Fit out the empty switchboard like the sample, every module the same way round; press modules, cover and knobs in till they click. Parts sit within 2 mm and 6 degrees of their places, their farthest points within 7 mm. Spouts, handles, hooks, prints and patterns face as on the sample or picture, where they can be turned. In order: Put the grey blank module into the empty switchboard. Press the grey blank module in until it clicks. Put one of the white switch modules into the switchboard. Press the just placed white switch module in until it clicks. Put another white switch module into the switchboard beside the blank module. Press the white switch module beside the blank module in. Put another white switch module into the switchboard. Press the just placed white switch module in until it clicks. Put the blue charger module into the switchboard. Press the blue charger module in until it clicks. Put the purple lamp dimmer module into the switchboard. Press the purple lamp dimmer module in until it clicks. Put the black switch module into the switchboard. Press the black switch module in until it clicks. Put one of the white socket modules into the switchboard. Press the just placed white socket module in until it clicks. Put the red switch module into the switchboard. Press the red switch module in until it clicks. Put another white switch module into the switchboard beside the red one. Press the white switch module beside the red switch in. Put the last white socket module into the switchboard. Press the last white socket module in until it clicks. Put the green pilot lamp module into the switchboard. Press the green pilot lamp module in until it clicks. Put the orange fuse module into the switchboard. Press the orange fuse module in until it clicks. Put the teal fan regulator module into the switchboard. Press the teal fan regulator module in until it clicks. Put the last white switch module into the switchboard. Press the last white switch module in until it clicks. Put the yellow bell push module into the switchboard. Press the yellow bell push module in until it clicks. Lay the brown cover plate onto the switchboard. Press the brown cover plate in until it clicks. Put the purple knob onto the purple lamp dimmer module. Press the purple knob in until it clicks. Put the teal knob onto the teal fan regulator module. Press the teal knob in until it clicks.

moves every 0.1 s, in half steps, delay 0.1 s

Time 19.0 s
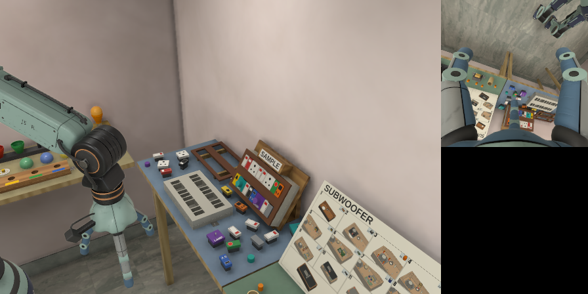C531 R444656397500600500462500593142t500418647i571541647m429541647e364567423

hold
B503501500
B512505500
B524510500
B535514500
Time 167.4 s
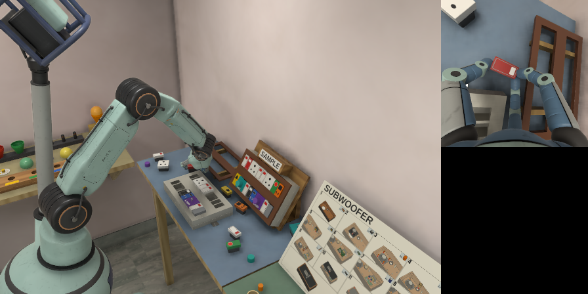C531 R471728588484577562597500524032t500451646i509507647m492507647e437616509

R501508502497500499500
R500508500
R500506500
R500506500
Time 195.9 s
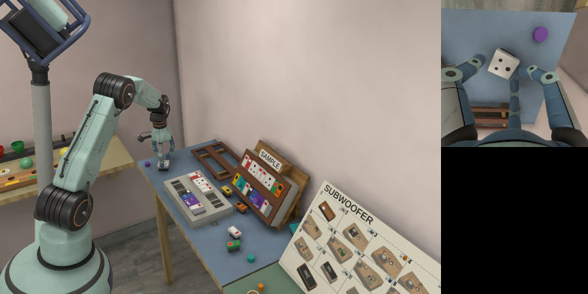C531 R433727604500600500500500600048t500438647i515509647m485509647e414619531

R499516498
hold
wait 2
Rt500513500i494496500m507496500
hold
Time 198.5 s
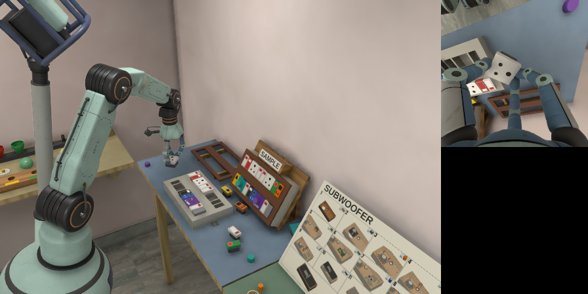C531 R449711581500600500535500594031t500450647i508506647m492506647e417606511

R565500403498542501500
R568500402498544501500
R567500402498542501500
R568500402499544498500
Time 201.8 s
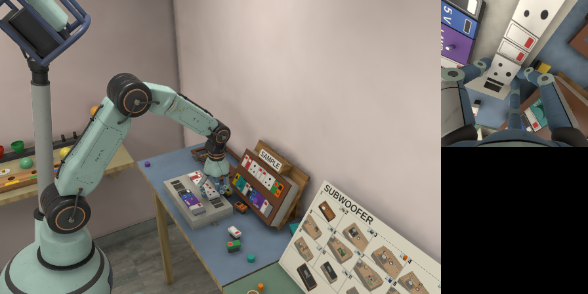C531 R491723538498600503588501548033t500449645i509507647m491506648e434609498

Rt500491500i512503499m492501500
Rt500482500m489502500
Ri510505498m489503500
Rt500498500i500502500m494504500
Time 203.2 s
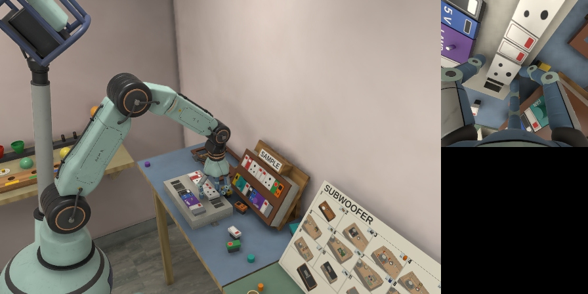C531 R491723538498600503588501548048t500439647i515509647m485509647e434609498

R490464496493530505500
R480480493494544507500
R472494490496550506500
R470502488496548506500
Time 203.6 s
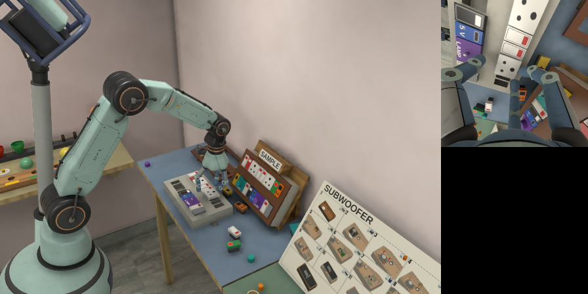C531 R489717538494600500596506528048t500438647i515509647m485509647e431607497

R477510492498538505500
R490520496499526503500
R497530499500514500500
R500536500
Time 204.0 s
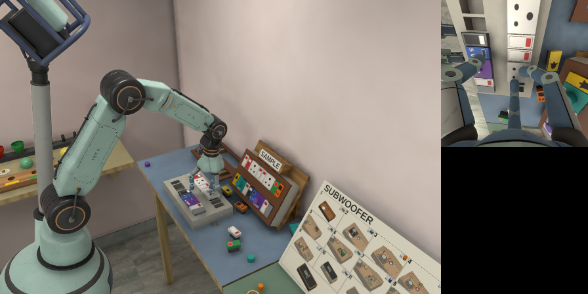C531 R484720536491600500600509498048t500438647i515509647m485509647e431606496

R498540501
R496546500i501502501m501502501
R496538500i503505503m500505503
R496532500i503508505m502507504
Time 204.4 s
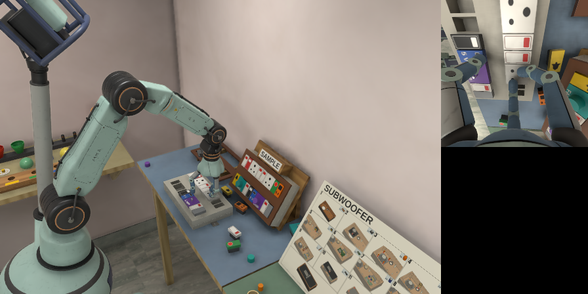C531 R485722536493600501600507497046t500438647i514505644m485505644e432607497

R494508500i500509505m505509504
R496482501i498510504m507510503
R499482503
R500488500i501496499m496496500
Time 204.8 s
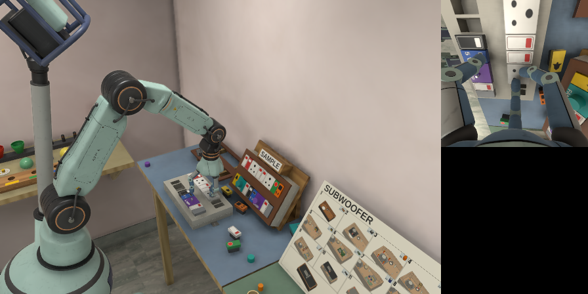C531 R484721536492600501600508497049t500438647i514512648m489513647e431606496

hold
hold
R504492490500516500500
R507486474500534500500
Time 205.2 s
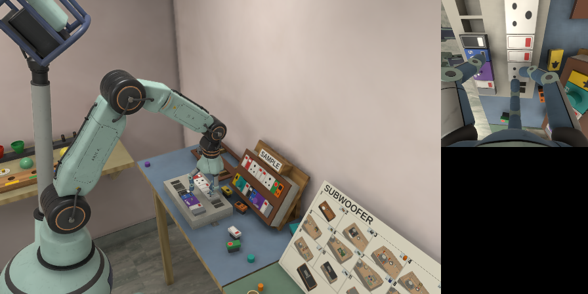C531 R484719536491600501600509498048t500438647i515509647m486509647e430606496

R510488455499560498500
R514492438499582498500
R517496429497594497500
R518500426497602497500
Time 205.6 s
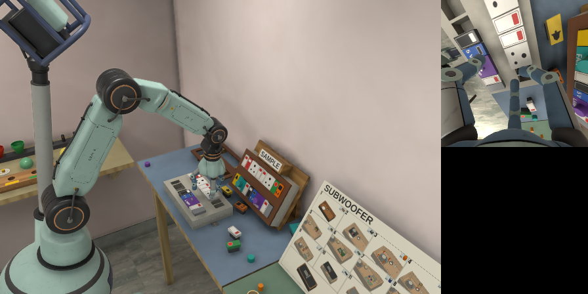C531 R486717527493600504590508457048t500438647i515508647m485509647e428603491

R518502426497604497500
R518500426496602500500
R517500424496602500500
R517500424496602500500
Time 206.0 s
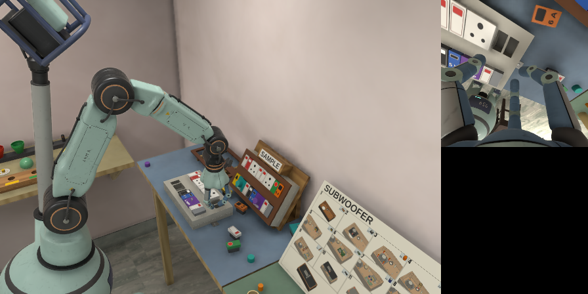C531 R490717511498600505536505407048t500438647i515508647m485509647e426600485

R519498428496602500500
R519500428494602500500
R518502426494600502500
R518502426496602501500
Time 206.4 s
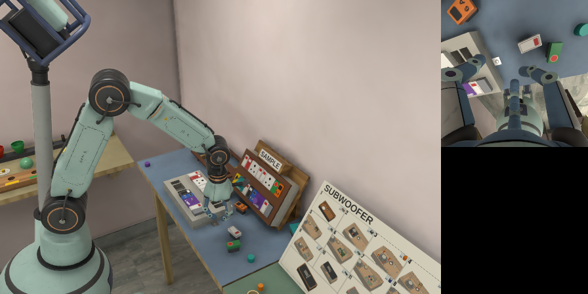C531 R494717495501600503461503408048t500438647i515508647m485509647e426600481

R518508431496598501500
R516518438496588501500
R512530454498564501500
R507534474498536501500
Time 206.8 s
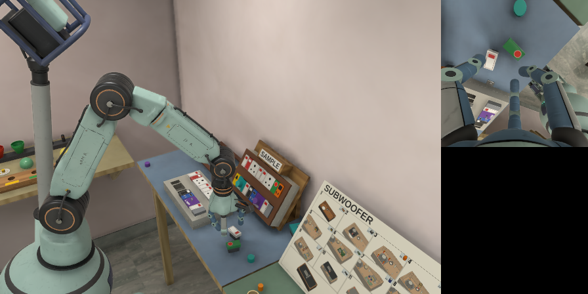C531 R498719479500600500410500457048t500438647i515508647m485509647e430601477

R503522490498516501500
R501508497
hold
hold
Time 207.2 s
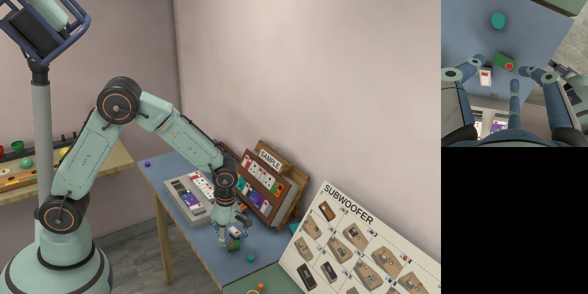C531 R499723476500600500404500473048t500438647i515508647m485509647e433603476

R498512501
R497524499
R499530498
R499526498
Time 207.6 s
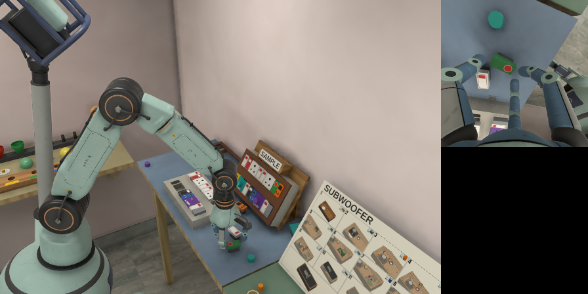C531 R498728476500600500404500473048t500438647i515508647m485509647e435605476

R499516498
hold
hold
hold
Rt500513500i494496500m506496500
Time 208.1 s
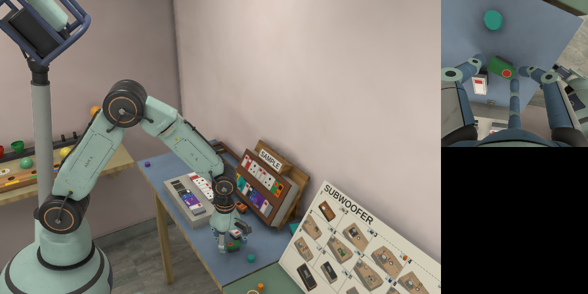C531 R498730475500600500404500473048t500438647i515508647m485509647e436605476

hold
hold
Rt500505500i496498499m503498499
Rt500507500i494497498m505497498
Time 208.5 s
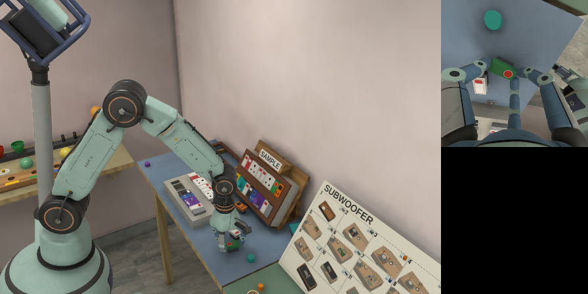C531 R498730475500600500404500473035t500448647i511506648m489507648e436605476

Rt500510499i492495497m506495496
Rt500511499i492494496m508494495
Rt500513498i492492495m508493494
Rt500514498i493491494m508492494
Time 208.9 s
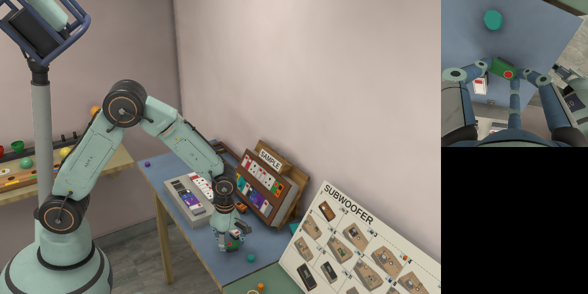C531 R498730475500600500404500473032t500450647i508507647m491506647e436605476

Rt500515498i494490493m507491494
hold
hold
R501478502
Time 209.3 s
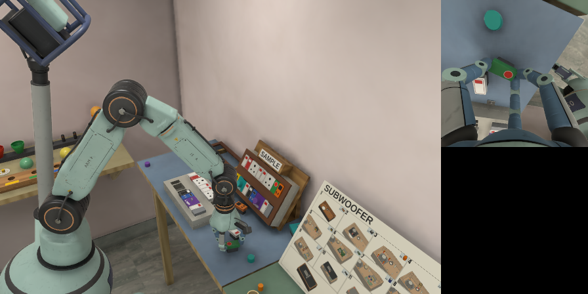C531 R498730475500600500404500473031t500450647i508506646m492506646e436605476

R500456504500494500500
R498438518500468500500
R499434535500438500500
R498450548500416500500
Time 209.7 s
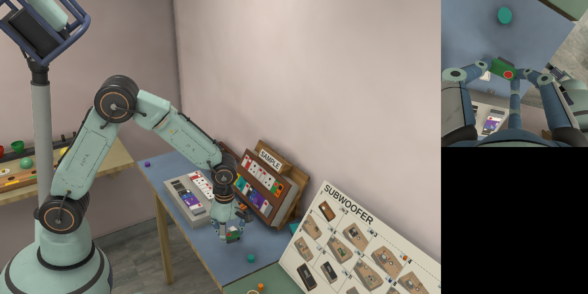C531 R498720478500600500409500458031t500450647i508506646m492506646e432602477

R496474555500404500500
R497492557501400502500
R499496556503400501500
R499500556502398499500
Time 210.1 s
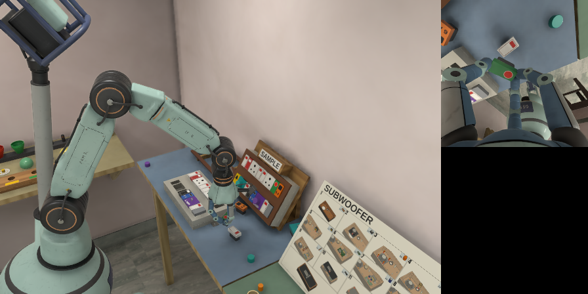C531 R498714490500600499459499409031t500450647i508506646m492506646e428600480

R496500555500398500500
R497500557500398500500
R497500557502398499500
R496500555502400499500
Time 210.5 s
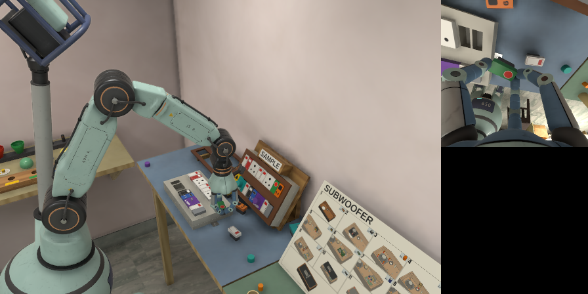C531 R497714502501600499534499406030t500450647i508506646m492506646e428601483

R496500555500400500500
R497500557500402500500
R498500559501398502500
R497500557501398502500
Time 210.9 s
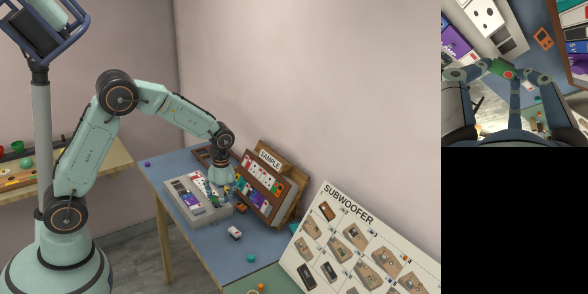C531 R496714516501600500593499462030t500450647i508506646m492506646e429603488

R499502556502400499500
R497502553502404499500
R498506548500412500500
R499514535500436500500
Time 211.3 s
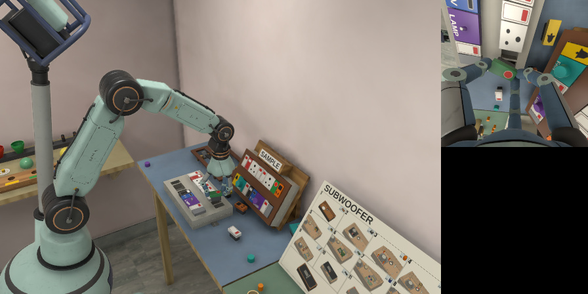C531 R496715526501600500597499525030t500450647i508506646m492506646e430604491

R500518522502462499500
R499514509503482501500
hold
R500500500500500500500
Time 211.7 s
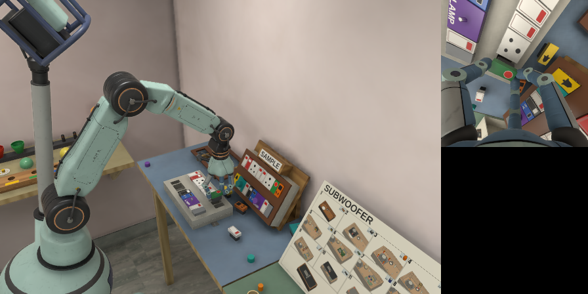C531 R496718531500600501587499549030t500450647i508506646m492506646e432606494

hold
hold
R498504501
R496508501499500503500
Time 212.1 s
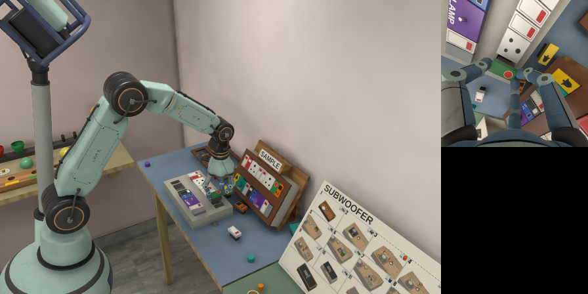C531 R496718531500600501587499549030t500450647i508506646m492506646e432606494

R498510501
R500510500
R499508498
R500508500
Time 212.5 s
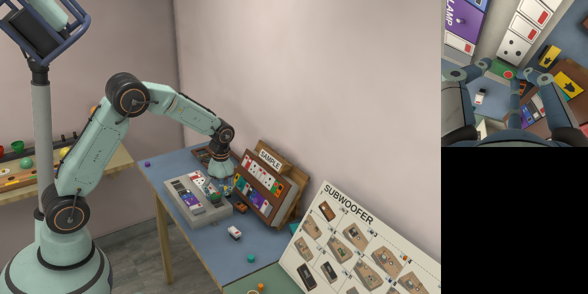C531 R495720531499600500587501549030t500450647i508506646m492506646e433607495

hold
hold
hold
R500514500t500502500i501499502m498499502
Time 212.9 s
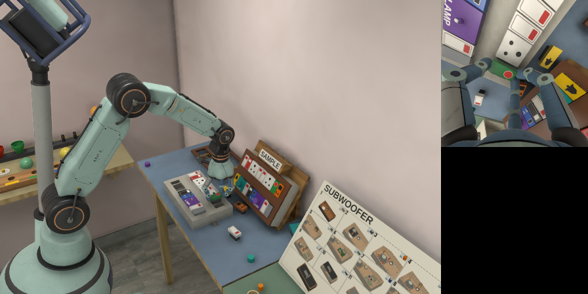C531 R495721531499600500587501549030t500450647i508506646m492506646e434608495

R500526500503498501500t500504500i501498502m497498502
Rt500506500i501497502m497497502
R499504498t500508500i500495501m497495501
R500498500t500510499i500494499m498494500
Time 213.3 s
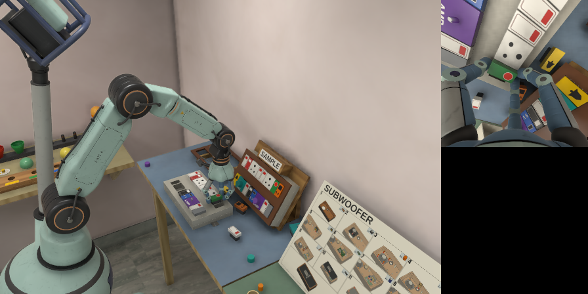C531 R495723531499600501587501549033t500449647i509506649m490506648e435609495

R500500500t500512499i500493497m500493498
hold
hold
R500498500504500500500t500503499i500498498m502499497
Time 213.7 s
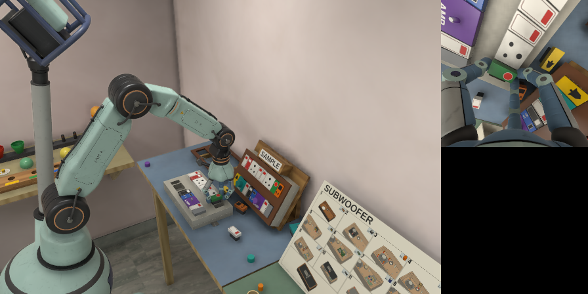C531 R495723531499600501587501549032t500450647i509506647m490506648e435609495

R500496500508500499500t500505500i499497498m503498497
R500496500506500500500t500507499i499496497m503497496
Rt500510499i499495498m503496497
Rt500512498i498494498m503495498
